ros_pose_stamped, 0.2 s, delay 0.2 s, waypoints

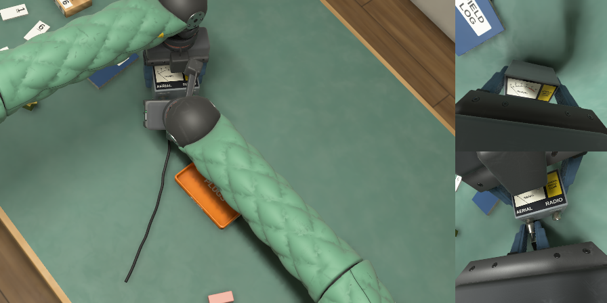R 923 -207 31, 52 31 -80, 36 -92 -12, 17. L 990 -207 29, -7 -3 -100, 37 -93 0, 85. Camera 286 -305 1184, 45 -3 -89, 21 -97 13
right_pose: {position: {x: 0.9227, y: -0.2069, z: 0.0307}, orientation: {x: -0.935, y: -0.157, z: -0.295, w: 0.115}}
right_gripper: {position: 0.0170}
left_pose: {position: {x: 0.9898, y: -0.2065, z: 0.0287}, orientation: {x: 0.982, y: 0.187, z: -0.037, w: 0.006}}
left_gripper: {position: 0.0849}

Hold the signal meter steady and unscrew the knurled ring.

right_pose: {position: {x: 0.9217, y: -0.2057, z: 0.0266}, orientation: {x: -0.833, y: -0.283, z: -0.350, w: -0.322}}
right_gripper: {position: 0.0000}
left_pose: {position: {x: 0.9903, y: -0.2063, z: 0.0272}, orientation: {x: 0.980, y: 0.197, z: -0.033, w: 0.006}}
left_gripper: {position: 0.0749}
